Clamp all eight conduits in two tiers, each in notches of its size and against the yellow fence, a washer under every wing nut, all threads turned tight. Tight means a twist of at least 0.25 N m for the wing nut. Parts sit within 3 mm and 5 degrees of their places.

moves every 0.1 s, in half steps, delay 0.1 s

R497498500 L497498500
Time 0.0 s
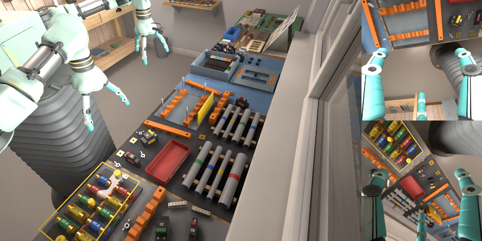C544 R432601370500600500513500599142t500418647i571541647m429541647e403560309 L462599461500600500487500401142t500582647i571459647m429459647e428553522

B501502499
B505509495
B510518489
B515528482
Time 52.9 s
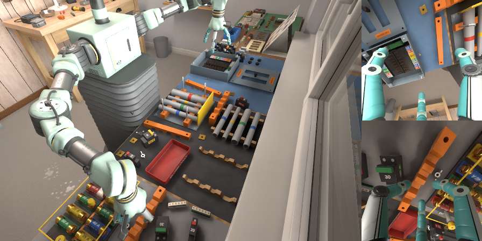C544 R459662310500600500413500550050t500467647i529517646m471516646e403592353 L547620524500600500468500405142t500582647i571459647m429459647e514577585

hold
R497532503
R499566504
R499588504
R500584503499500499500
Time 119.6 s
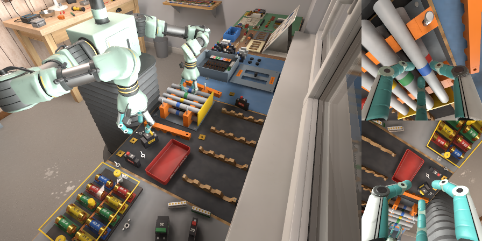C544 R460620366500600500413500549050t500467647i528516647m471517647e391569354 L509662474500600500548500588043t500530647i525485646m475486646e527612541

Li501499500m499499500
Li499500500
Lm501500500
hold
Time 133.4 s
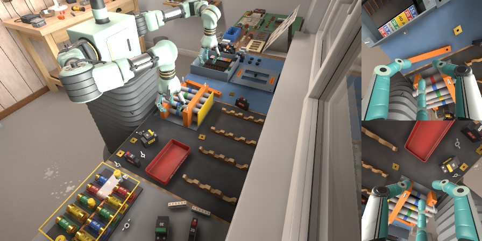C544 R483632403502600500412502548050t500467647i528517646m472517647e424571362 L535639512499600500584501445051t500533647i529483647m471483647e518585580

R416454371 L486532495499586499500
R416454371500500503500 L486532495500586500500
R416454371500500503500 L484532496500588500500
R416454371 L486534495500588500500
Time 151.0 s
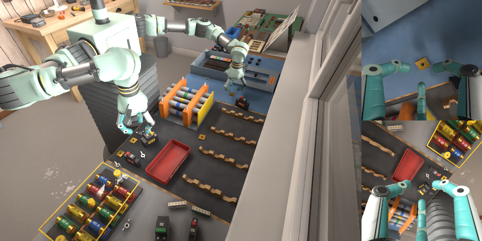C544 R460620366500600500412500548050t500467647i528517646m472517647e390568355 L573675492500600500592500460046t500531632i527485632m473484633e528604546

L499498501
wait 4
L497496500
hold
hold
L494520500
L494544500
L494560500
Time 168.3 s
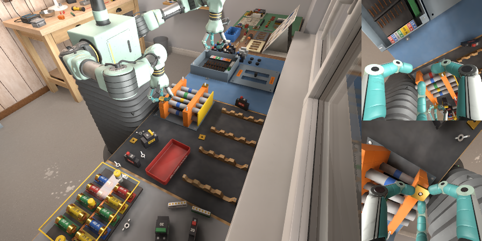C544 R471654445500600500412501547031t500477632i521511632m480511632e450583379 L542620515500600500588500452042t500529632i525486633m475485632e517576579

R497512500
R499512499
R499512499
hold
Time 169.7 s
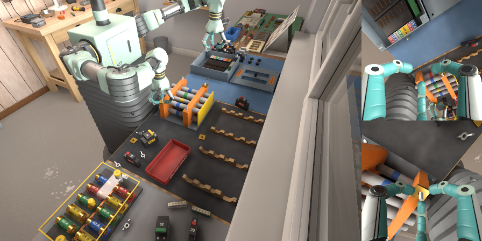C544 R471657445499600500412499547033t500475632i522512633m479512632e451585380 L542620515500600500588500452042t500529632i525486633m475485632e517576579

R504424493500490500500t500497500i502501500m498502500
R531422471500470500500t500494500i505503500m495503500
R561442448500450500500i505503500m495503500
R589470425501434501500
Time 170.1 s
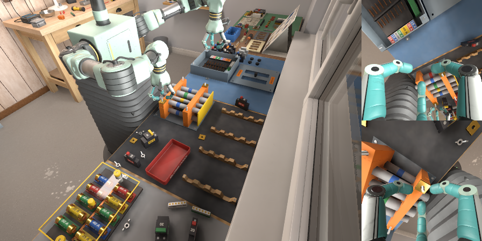C544 R475647442499600499407499536042t500470632i525514632m475514632e448577379 L542620515500600500588500452042t500529632i525486633m475485632e517576579

R607488409503428500500t500499501
R613494403501424499500
R614498402500418497500i500501500
R611498405500414497500
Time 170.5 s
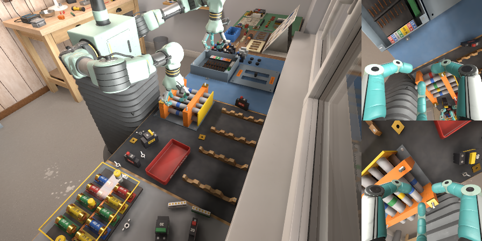C544 R492646428499600500400499498046t500469633i527515632m473515633e446574377 L542620515500600500588500452042t500529632i525486633m475485632e517576579

R607498409500412497500
R604502412500410497500
R599508415500410497500
R588528423500410497500
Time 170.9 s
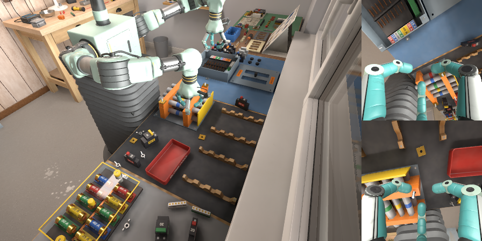C544 R509646415499600500412499453046t500469633i527516633m473515633e449574380 L542620515500600500588500452042t500529632i525486633m475485632e517576579

R574550435500410497500
R550584454500412497500
R531614471500418497500
R512630487499430499500
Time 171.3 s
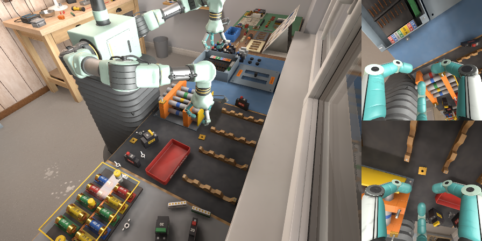C544 R519657406500600500442500419046t500469633i527516633m473515633e454581384 L542620515500600500588500452042t500529632i525486633m475485632e517576579

R503626494499444499500
R497594497499464499500
R497556500
R497522500501492499500
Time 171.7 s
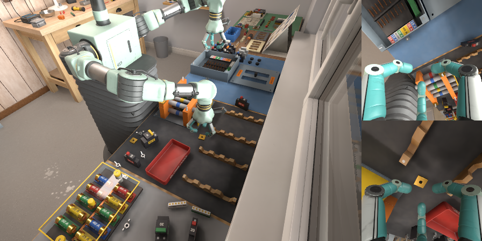C544 R520674406500600500463500407046t500469633i527516633m473515633e456592385 L542620515500600500588500452042t500529632i525486633m475485632e517576579

R497506500
hold
R497498500500500500500
hold
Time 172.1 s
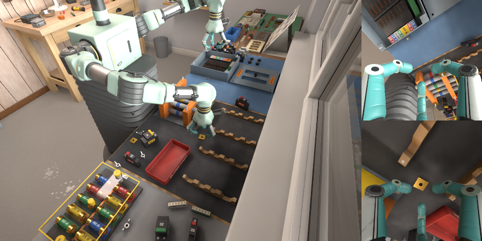C544 R520675406500600500465500407046t500469633i527516633m473515633e456593385 L542620515500600500588500452042t500529632i525486633m475485632e517576579

hold
hold
hold
R496522499
R496546499500498500500
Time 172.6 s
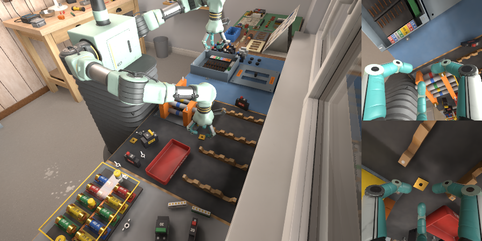C544 R520675406500600500464500407046t500469633i527516633m473515633e456593385 L542620515500600500588500452042t500529632i525486633m475485632e517576579

R496562499
R497556500
R497538500
hold
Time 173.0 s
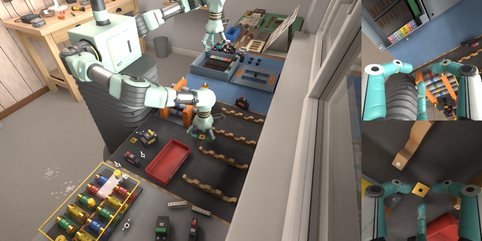C544 R520683406500600500465500406046t500469633i527516633m473515633e457599386 L542620515500600500588500452042t500529632i525486633m475485632e517576579

hold
R496502499
Rt500499500
hold
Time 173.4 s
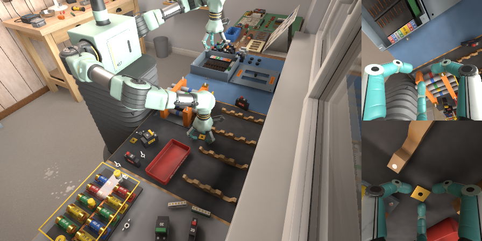C544 R520685406500600500465500406046t500469632i527516632m473515632e457599386 L542620515500600500588500452042t500529632i525486633m475485632e517576579

Rt500502500i497498501m503498501
Rt500510500i490494500m510494500
hold
Rt500512500i490494500m510494500
Rt500500499i497498498m503499498
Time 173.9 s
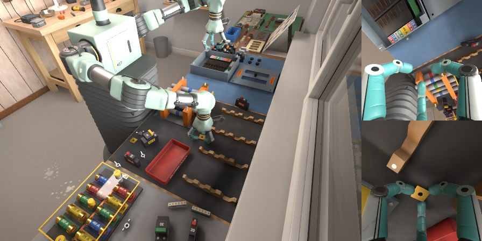C544 R520685406500600500465500406031t500477633i521512633m479512633e457599386 L542620515500600500588500452042t500529632i525486633m475485632e517576579

Rt500506495i489494492m512494492
Rt500512490i481489484m519489484
Rt500514491i479489484m521488484
hold
hold
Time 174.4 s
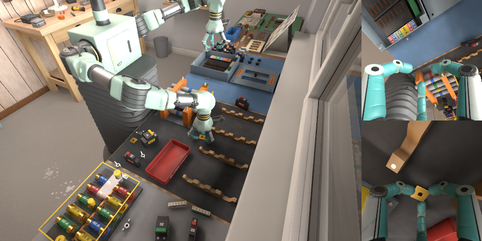C544 R520685406500600500465500406031t500477632i521511632m479511632e457599386 L542620515500600500588500452042t500529632i525486633m475485632e517576579

R497498500m521489484
R497482500
R497460500
R497420500
R496388501501502499500
R487368510500504500500
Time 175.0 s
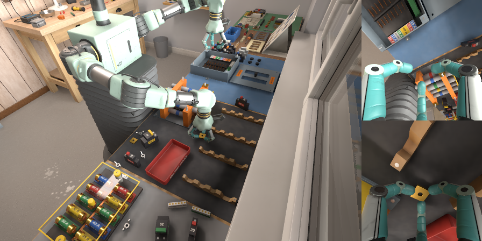C544 R520679406500600500465500406031t500477632i521511632m479511632e456593385 L542620515500600500588500452042t500529632i525486633m475485632e517576579

R476366524500506500500
R457382547500508500500
R440400568500512500500
R427418585500514500500
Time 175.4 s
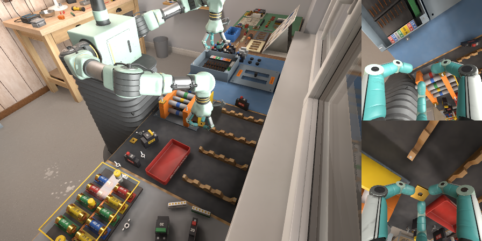C544 R517660410500600500462500407031t500477632i521511632m479511632e453580383 L542620515500600500588500452042t500529632i525486633m475485632e517576579

R422430589500516500500
R428450581500514500500
R442470566
R460488545501506501500
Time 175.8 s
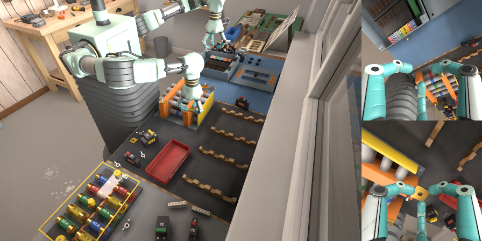C544 R506650423501600499455500411031t500477632i521511632m479511632e450573382 L542620515500600500588500452042t500529632i525486633m475485632e517576579

R475494526501504501500
hold
R493498504
hold
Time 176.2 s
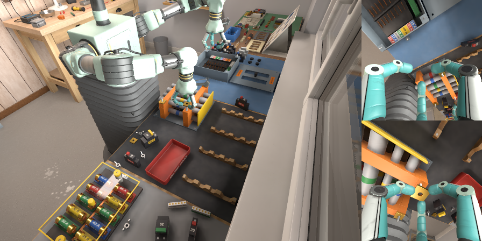C544 R502649427500600500453500412031t500477632i521511632m479511632e450573382 L542620515500600500588500452042t500529632i525486633m475485632e517576579

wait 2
R497502500
R497506500
R497510500
R497512500
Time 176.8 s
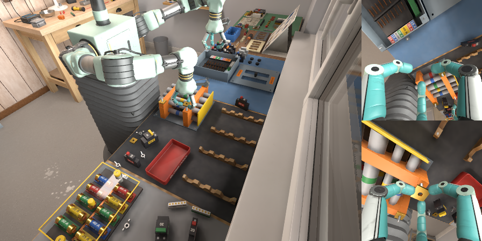C544 R502650427500600500453500412031t500477632i521511632m479511632e451573382 L542620515500600500588500452042t500529632i525486633m475485632e517576579

R497512500
R497512497
R497512497
R497514497
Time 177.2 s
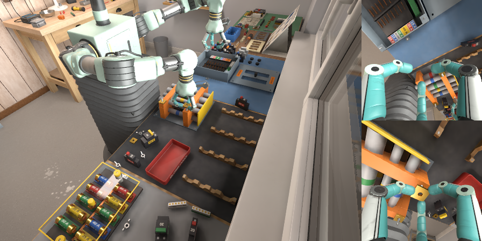C544 R502652427500600500453500412031t500477632i521511632m479511632e451575382 L542620515500600500588500452042t500529632i525486633m475485632e517576579

R497514500i478490484m522489484
R497514500
R497512500
R497512500
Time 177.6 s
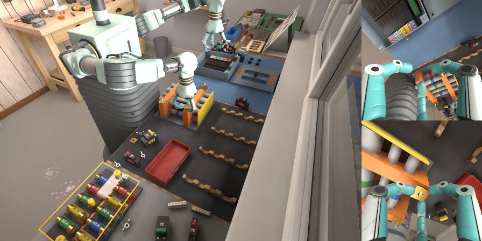C544 R502654427500600500453500412031t500477632i521512632m479511632e451576382 L542620515500600500588500452042t500529632i525486633m475485632e517576579

R497512500
R497510500
R497508500
hold
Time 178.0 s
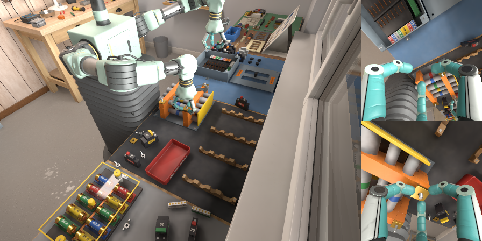C544 R502656427500600500453500412031t500477632i521512632m479511632e452578382 L542620515500600500588500452042t500529632i525486633m475485632e517576579

hold
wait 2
R499498499501498499500t500507496i488495493m512494493
Rt500501500i499500500m501500500
R500498497t500498500i501501500m499501500
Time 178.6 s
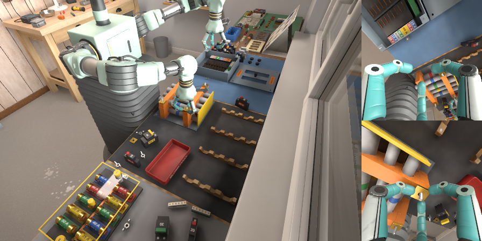C544 R502657427500600500454500411031t500477632i521512632m479511632e452578382 L542620515500600500588500452042t500529632i525486633m475485632e517576579

R499490499501498499500t500497500i503501500m497501500
R499454499t500495500i504502500m497502500
R497412500m497502500
R497374500
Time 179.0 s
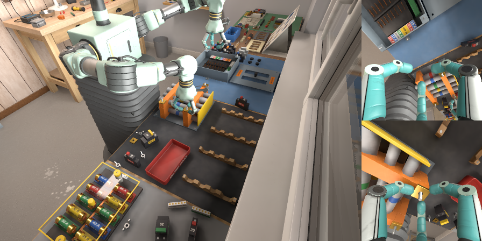C544 R502655427501600501454501411038t500473632i524513632m476513633e451575381 L542620515500600500588500452042t500529632i525486633m475485632e517576579

R496364501i501501500
R494396500
R497438500
Rt500500501
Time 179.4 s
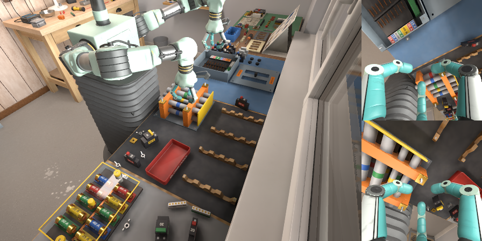C544 R502636427501600501454501411042t500471632i525514632m475514633e447565383 L542620515500600500588500452042t500529632i525486633m475485632e517576579

hold
hold
hold
hold
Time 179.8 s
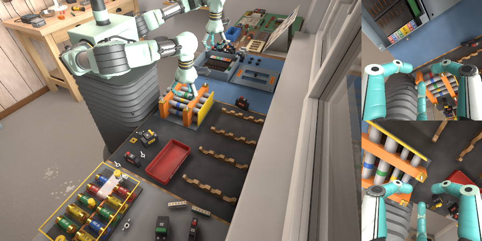C544 R503635427501600501454501411042t500471633i525514632m475514633e447564383 L542620515500600500588500452042t500529632i525486633m475485632e517576579

B500493500
R496498499 B500481500
B500466500
B500453499
B500443499
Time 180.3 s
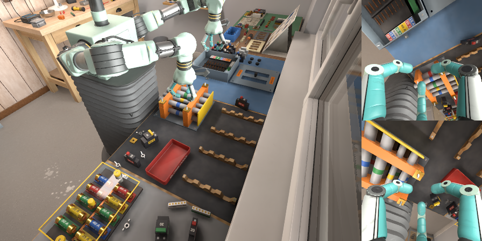C544 R499635420501600500455501411042t500471633i525514632m475514633e441564372 L538620508500600499588500452042t500529632i525486633m475485632e511576568

B500436499
B500434499
B500434499
B500438499
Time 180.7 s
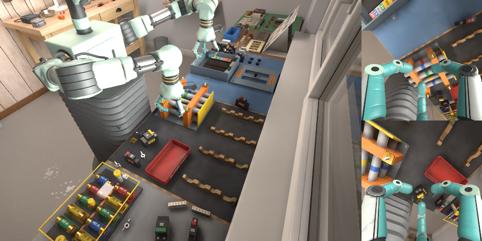C544 R485635396501600501454501411042t500471633i525514632m475514633e429564349 L525619484500600500587500451042t500529632i525486633m475485632e499576546

B500445499
B500455499
B500468500
B500482500
